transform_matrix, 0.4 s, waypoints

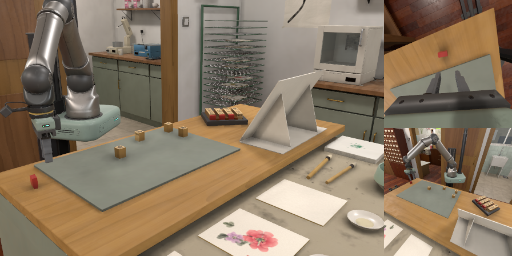R 226 -533 85, 0 0 -100, -69 72 0, 35. Base. Camera 835 -1341 468, -21 93 -30, 98 22 1
matrix: -0.720 -0.694 0.004 0.226 -0.694 0.720 0.001 -0.533 -0.004 -0.002 -1.000 0.085; gripper: 0.035
base: 0.000 0.000 0.000

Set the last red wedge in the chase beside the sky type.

matrix: -0.655 -0.755 0.001 0.205 -0.755 0.655 -0.001 -0.567 0.000 -0.002 -1.000 0.073
